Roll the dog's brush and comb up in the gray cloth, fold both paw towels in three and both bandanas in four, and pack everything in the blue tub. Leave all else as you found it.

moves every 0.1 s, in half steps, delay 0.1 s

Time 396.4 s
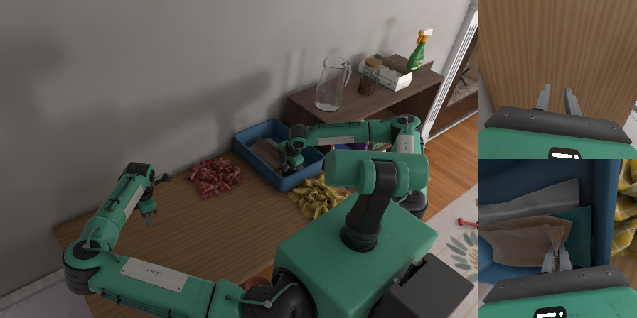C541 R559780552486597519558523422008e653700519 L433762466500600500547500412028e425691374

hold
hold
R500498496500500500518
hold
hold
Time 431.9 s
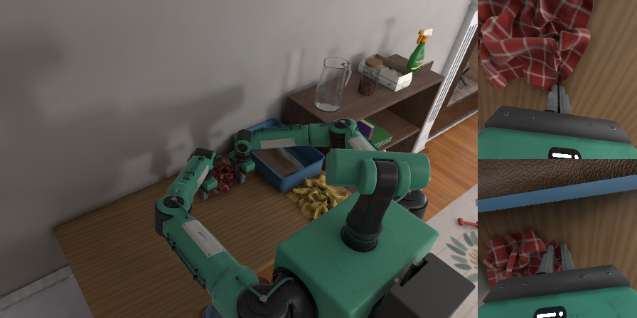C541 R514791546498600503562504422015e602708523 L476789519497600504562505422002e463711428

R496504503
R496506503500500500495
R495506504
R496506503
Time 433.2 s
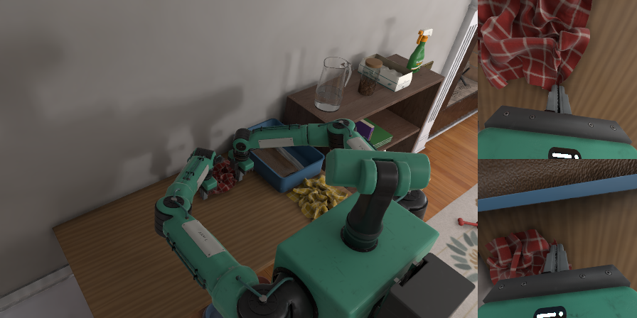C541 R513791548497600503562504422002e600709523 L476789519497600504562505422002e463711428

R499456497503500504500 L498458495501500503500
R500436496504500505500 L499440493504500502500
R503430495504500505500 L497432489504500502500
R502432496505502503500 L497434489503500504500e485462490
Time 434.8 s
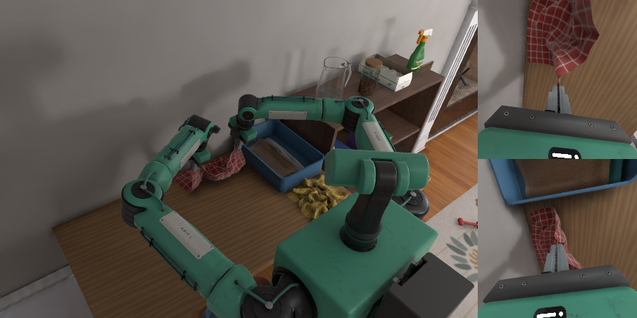C541 R509743545486598517560522423002e609686524 L467742512486598516560521423002e448683414

R484440483505500503500 L477440479505500503500e487466477
R481438481504500505500 L474440480504500505500e489468478
R481440481504500505500 L474438480504500505500e489474478
R481442481505500503500 L473442477504500505500e488476476
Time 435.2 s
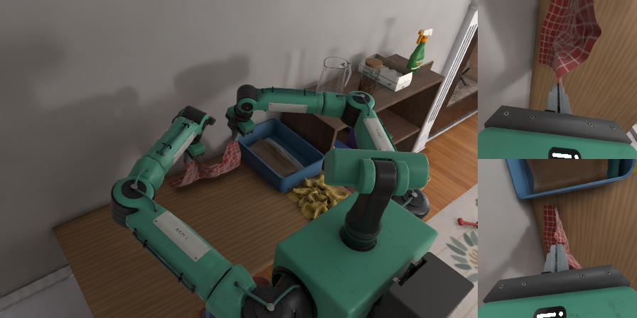C541 R506730542483596520560526424002e607680523 L463730508484597520560525424002e444676408

R477446479504500502500 L472444476505500503500
R475446478505500503500 L468446475505500503500
R473450477504500505500e473474491 L467450472504500505500
R473452477506500505500 L467454472504500505500
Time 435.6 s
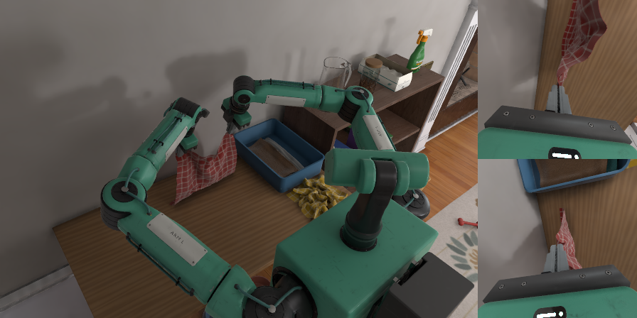C541 R501719538481595524559530425002e604675522 L457718504482596523559530425002e441671401

R481464481 L475464478504500505500
R488478485504500502500 L483478485
R495490493 L493490492502498501500
L499496497
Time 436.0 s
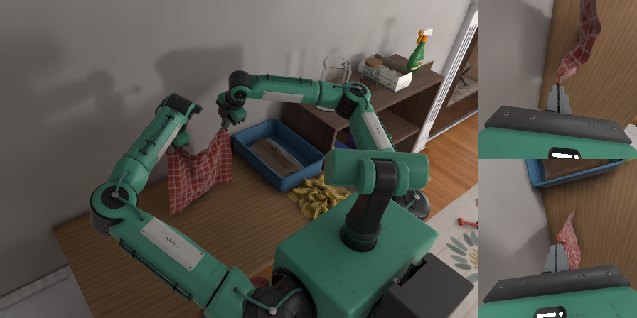C541 R496711534479594526558534426002e600670520 L451711499479594526558533426002e438668396

hold
hold
hold
hold
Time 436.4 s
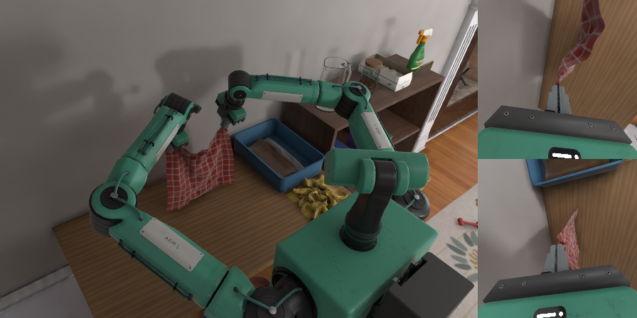C541 R496711534479594527558534426002e600670520 L451711499479594526559533426002e438668395

L504498497
R503498499
hold
R504498497
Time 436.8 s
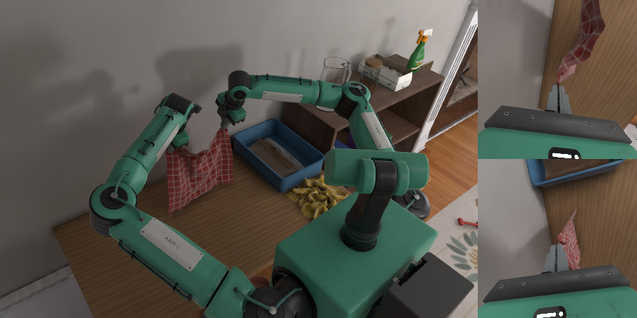C541 R496711534479594527558534426002e600670520 L451711499479594526559533426002e438668395

hold
hold
hold
hold
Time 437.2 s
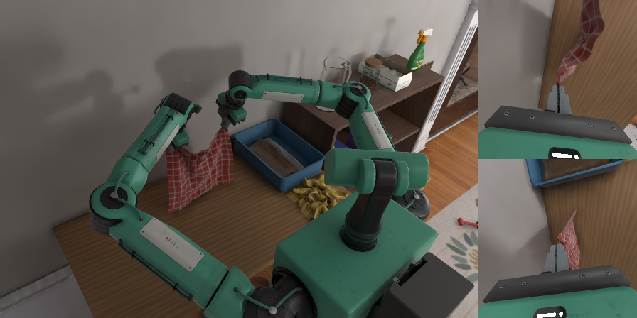C541 R496711534479594527558534426002e600670520 L451711499479594526559533426002e438668395

hold
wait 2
R510496494 L507494490
R519492489496500498500 L512490481496502498500
R533484483495500497500 L519484472494502495500
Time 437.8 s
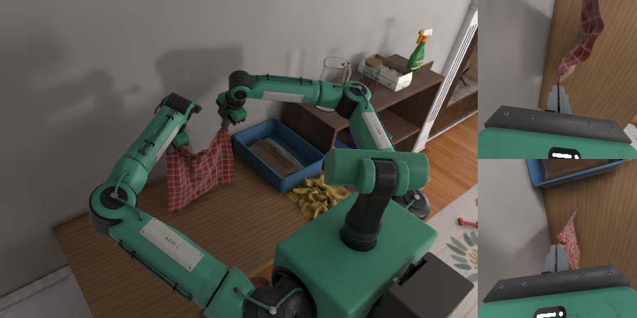C541 R497711534479594527558534426002e601670520 L451710499479594526559533426002e438667395

R545480478492500494500 L524482463492500494500
R548482473492500494500 L529482456492500494500e497488487
R548484473492500494500 L529484456492500494500e497488487
R547488470492500494500 L531488457492500494500e497492489
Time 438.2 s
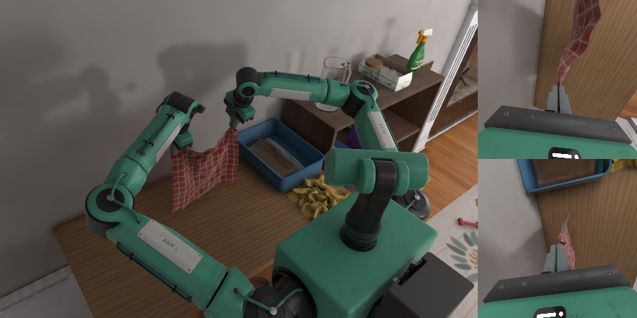C541 R505708530482596522559528425002e607669521 L456707492483596521559527424002e437665392

R546492467490500493500 L532492456492500494500
R545496465490500493500 L534494455492500494500
R544496462492500494500e525496499 L535496453490500493500
R547496457492500494500e528494499 L539498450490500493500
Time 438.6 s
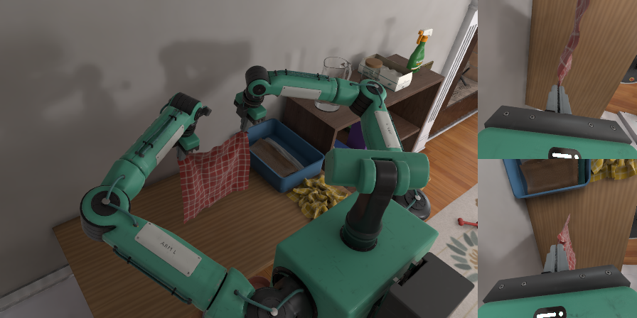C541 R515707524487598516561520423002e613669522 L463705483487598516560521423002e436664388

R550496456492500494500 L542498449492500494500
R549498453492500494500 L543496448492500494500
R546498454492500494500 L542496449492500494500e497494489
R543498455492500494500 L540498453492500494500e498492490
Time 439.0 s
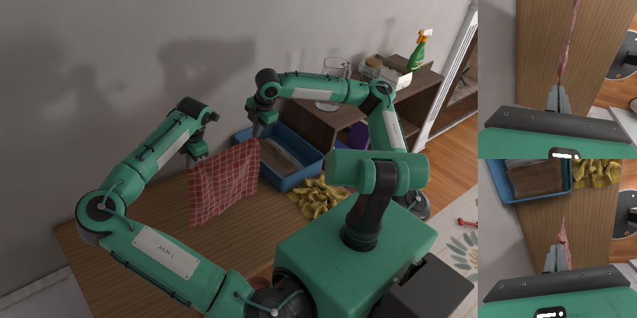C541 R525706515491599510561514422002e620668521 L472705473492599510561513422002e434664385

R543500457493500492500 L537498454492500494500
R538500461492500494500 L535498457492500494500
R533498465492500494500 L531500462492500494500
R529502470494500495500 L525502468493500496500
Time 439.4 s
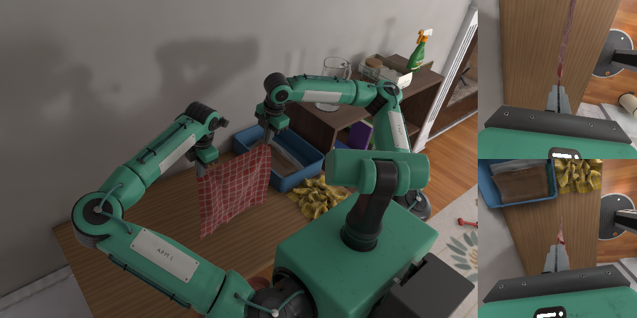C541 R534706507495600505562507422002e625669521 L480705464496600505562506421002e434662383

R524504472496498495500 L524504472495500497500
R522508475496500498500e510500498 L521508473496500498500
R519508476496500498500 L517510475497500496500
R514506482 L514508482
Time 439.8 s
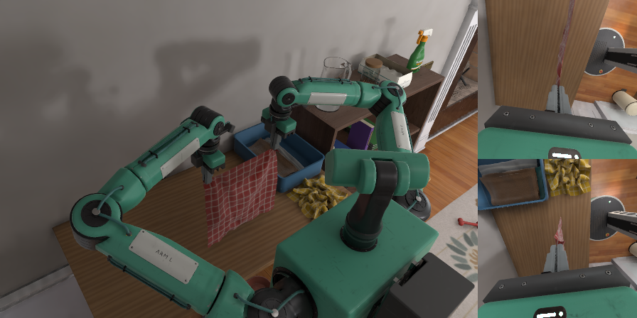C541 R539708501498600502562502422002e629669521 L485706458498600501562502421002e433663382

R508504488498500499500 L507504490
L503500495498500499500
hold
hold
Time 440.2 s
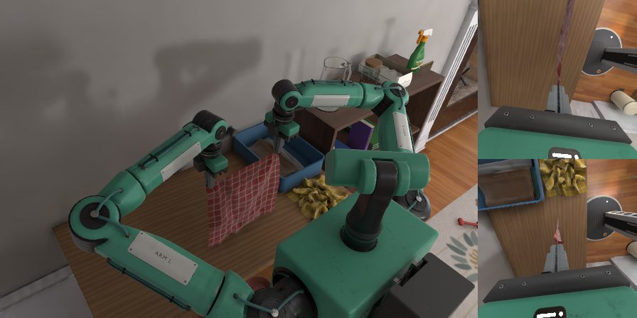C541 R541709499499600500562501422002e630669521 L487708456500600500562500421002e433664381

hold
hold
hold
hold
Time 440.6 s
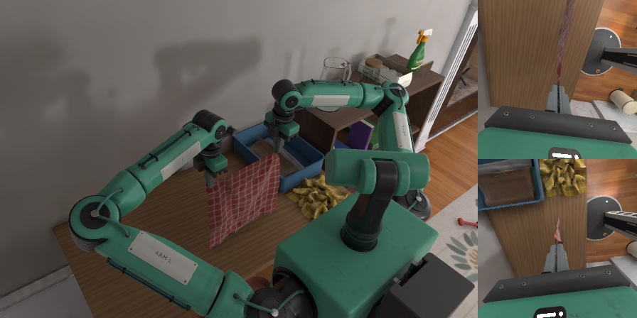C541 R541709499499600500562501422002e630669521 L487708456500600500562500421002e433664381

hold
hold
hold
hold
R501502498499500497500 L501504498
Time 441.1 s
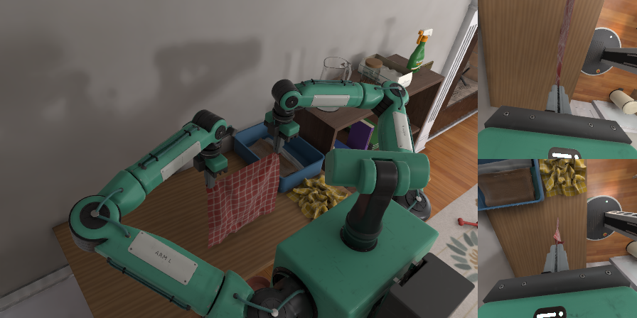C541 R541709499499600500562501422002e630669521 L487708456500600500562500421002e433663381

R500508500497500496500 L500508500498500499500
R498514504496500495500 L498516504496498498500
R496520507494500495500 L496520507495498497500
R493522510494500495500 L495524511494500495500
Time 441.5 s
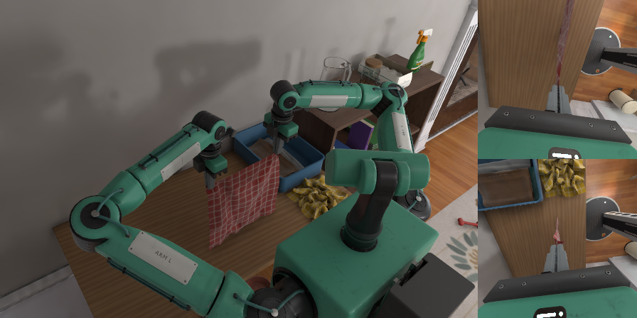C541 R541710500501600499562498422002e629670522 L486710457501600499562499422002e433665382

R490522511494500495500 L493524510494500495500e501514512
R490522511494500495500 L490524511494500495500
R489524512494500495500 L488522514494500495500
R487524516494500495500 L487524516494500495500
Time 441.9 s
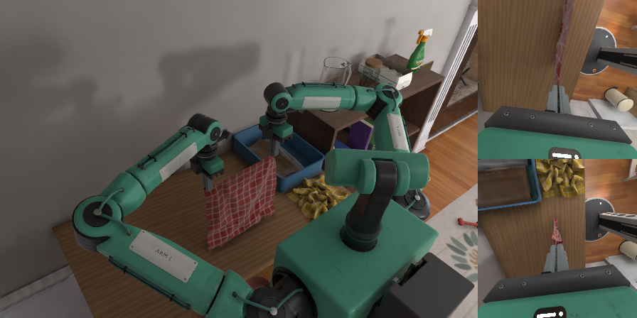C541 R539716502505600494562492422002e626673523 L485715460505600494562493422002e433668384

R485526520494500495500 L485526520494500495500
R483528520496500495500 L483530520495500497500
R481530524496500498500e476512503 L482532522496500498500
R480534526498500499500e476514503 L480534526498500499500
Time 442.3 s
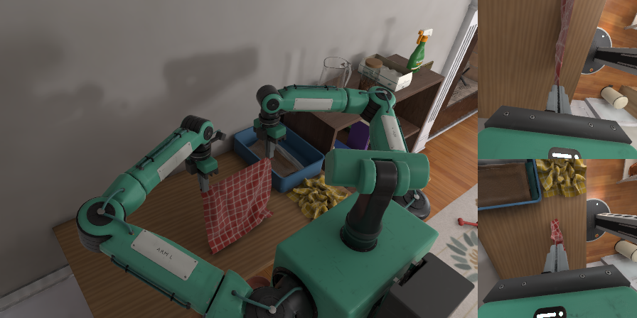C541 R536721506509599489562486422002e622676523 L482720463508599490562487422002e433672388

R477536527498500499500e476514503 L476536528
R476538528 L476536530498500499500
R476538530498500499500 L476538530
R476538530 L476540528498500499500
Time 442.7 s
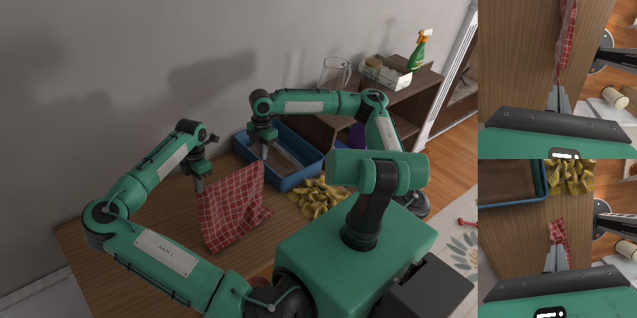C541 R531730513510599487561484423002e618679524 L476729470509599488561484423002e434677392

R476538530 L476538528
R475538532 L475538532502500501500e510518521
R474540534504500502500 L474538534504500502500
R473540535 L473540535505500503500
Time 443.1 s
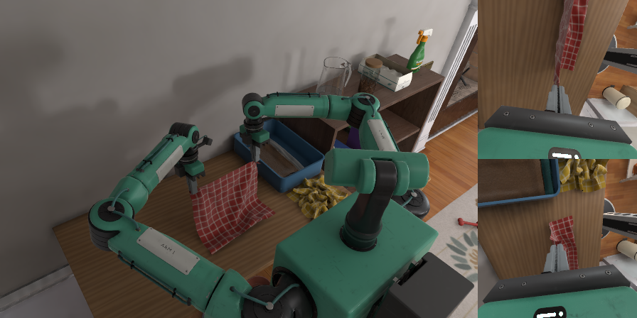C541 R526737519511598486561483423002e612684524 L472736476510599486561483423002e435681396

R471540535505500503500 L470542536505500503500
R472540533504500505500 L473540535505500503500
R476540530504500505500e474514498 L476540530504500505500
R482538522505500503500 L482536522504500505500
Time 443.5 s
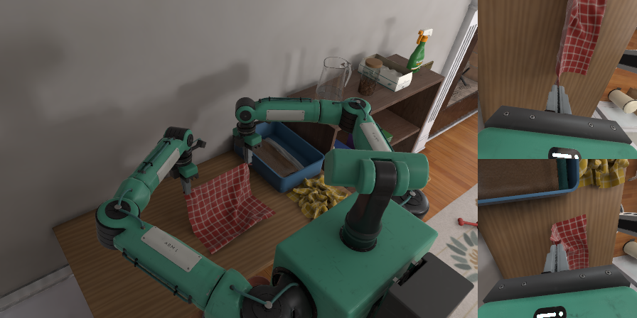C541 R519747528509599489562486423002e607688524 L464746485508599490562487422002e437686400

R488532514507500504500 L489534512504500505500
R496530503510502507500 L496530503510500507500e498510499
R503528495512500511500 L502528496513500509500e492506489
R508526488514500512500 L508524488515500510500e489504483
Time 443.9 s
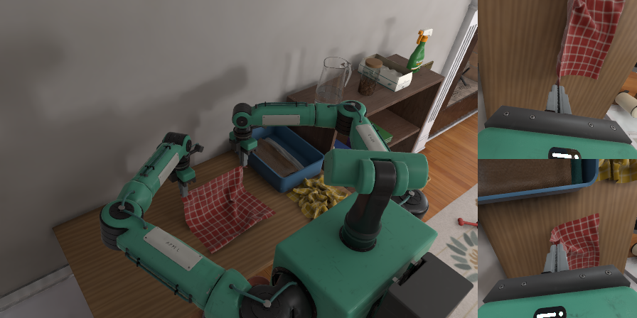C541 R516755531506600493562491422002e605691524 L462754489504600493562492422002e437689402

R513522484514500512500 L513524484515500510500
R515520479514500512500 L516520477517500511500
R520514474516500513500 L521516473515500510500
R526514466516500513500 L525514465515500510500
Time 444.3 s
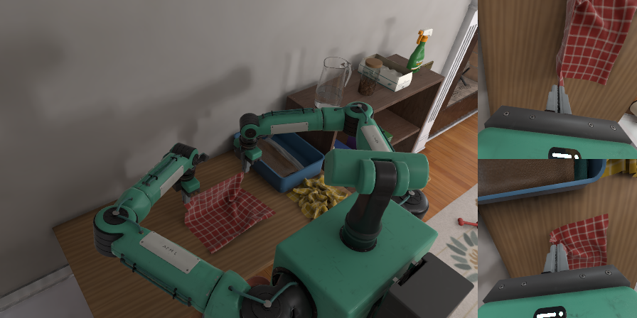C541 R518760529498600502562503422002e612692525 L463759487497600503562504422002e434690397

R529512461514500512500 L529512461515500510500
R530512459513500509500 L530512459514500512500
R529512461515500510500 L529514461512500511500e492496485
R527516465512500511500 L525516464512500508500
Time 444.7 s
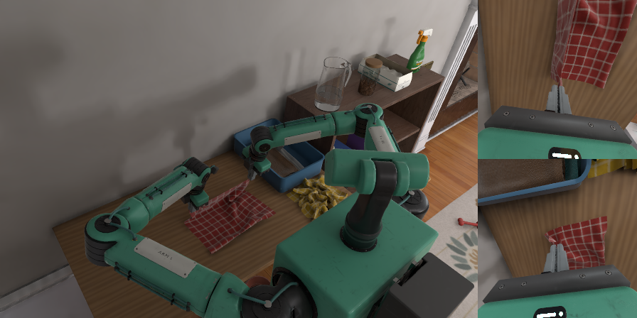C541 R524764521489598515561518423002e621694525 L470763479488598515561520423002e431690391

R524520467511500510500 L524518467512500508500
R522522471512500508500 L523522469512500508500
R519522472512500508500 L520524470512500511500
R521526473512500508500 L519528472511500510500
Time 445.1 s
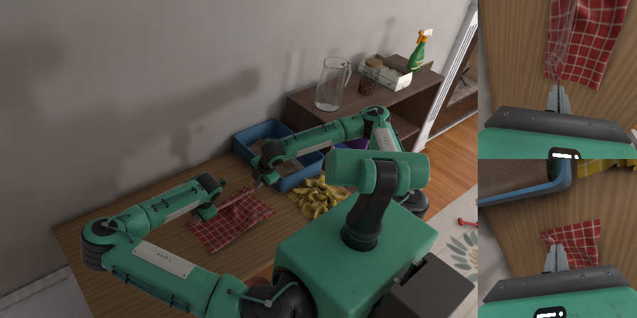C541 R529768515482595524559530425002e627696525 L475767472481595524559530425002e430690388

R520528474512500508500 L520526474512500508500
R515522480510500507500 L515520480508500506500
R509512487e504506500 L509514487504500505500
R504504493502500501500e497498501 L503506495504500502500
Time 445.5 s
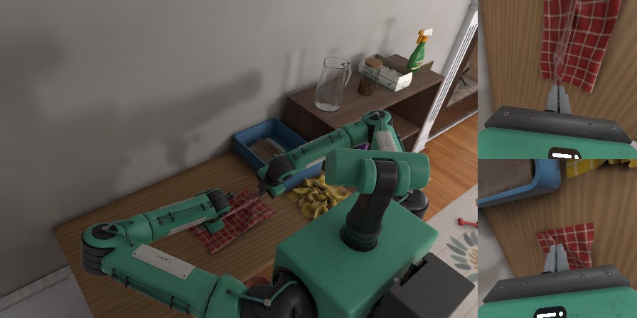C541 R533773510476592531557539428002e630700525 L479772467475592531557540428002e430694388

R501500498502500501500 Le500500500
hold
R501498498
L502500496
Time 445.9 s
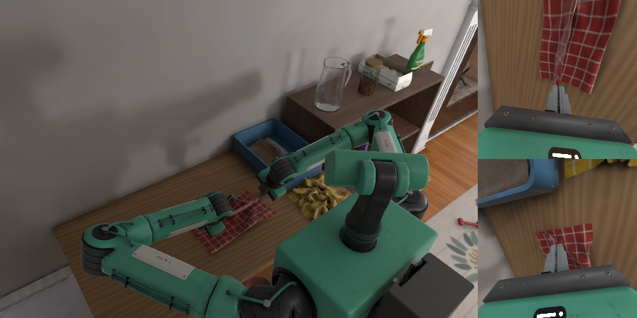C541 R534774510475591532557540428002e630700525 L479773467475591532557541429002e430694388

hold
hold
hold
R497488501498500499500 L499490502498500499500
R495478504495500497500 L496478503495500497500
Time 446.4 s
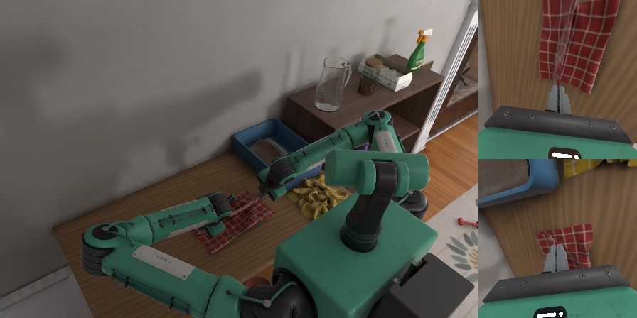C541 R534774509475592532557540428002e630700525 L479773467475591532557541429002e430694388

R494464508492500494500 L493464505492500494500
R492454507488500492500 L493452505488500492500
R492444503488500492500 L495446504487500491500
R496442498488500492500 L498444499488502489500e502464496
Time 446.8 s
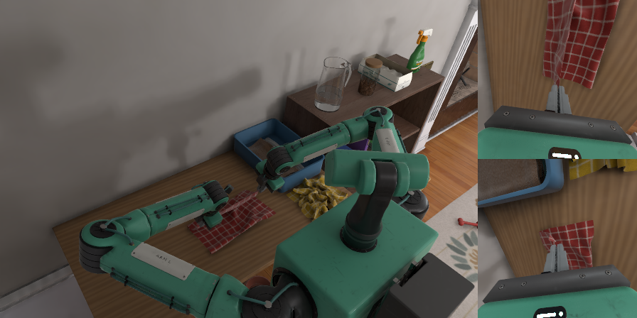C541 R532766511480595525558532426002e629696525 L477765468479594525559533426002e429690387

R500438496488500492500 L499438493489500490500e501466494
R503434490489500490500 L501434489488500492500e501470494
R506432485489500490500 L504432484488500492500e500472491
R506430483488500492500 L505430482488500492500e499470488
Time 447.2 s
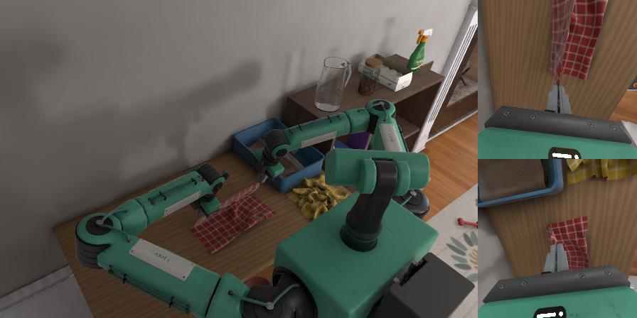C541 R532753510486597517560522423002e628689525 L478753467486597517560522423002e429683385

R508428480490500493500 L506428479488500492500e501468489
R509428478491500491500 L509428478488500492500e501470489
R510432476491500491500 L507432477490500493500e503472490
R510432476490500493500 L508434475492500494500
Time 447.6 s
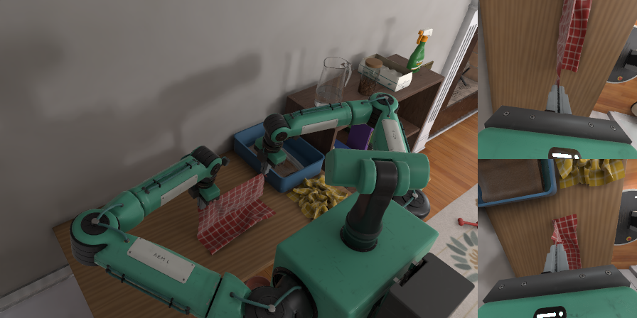C541 R533738506492599510561513422002e628682524 L479738463492599510561513422002e430676382

R514434473492500494500 L510434471491500495500
R516434470494500495500e498466495 L514434469491500495500
R517436466494500495500 L515434467494500495500
R517438466494500495500 L516438465494500495500
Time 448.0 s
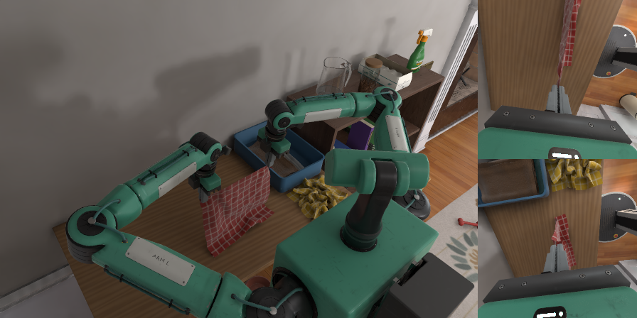C541 R536725501496600505562506422002e627676523 L482724458496600504562506421002e430670380

R517444466494500495500 L516444465493500496500
R516450470494500495500 L516450470493500496500
R516460472494500495500 L515460472493500496500e505478491
R515466474494500495500 L514468473494500495500
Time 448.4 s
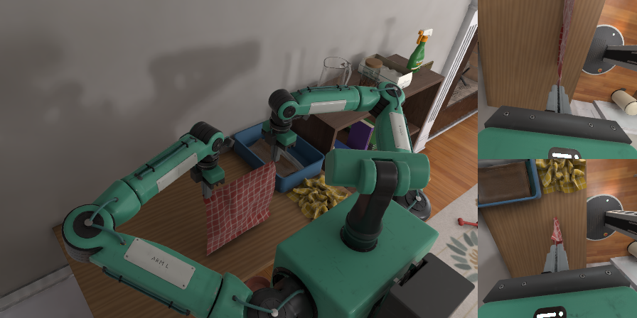C541 R540713495500600500562500422002e627670522 L485713451499600500562500421002e430665377

R515472476496500495500 L515472476496500495500
R513478480496500495500 L514476478495500497500
R511484483 L511484483
R507492490496500498500 L507492490496498498500
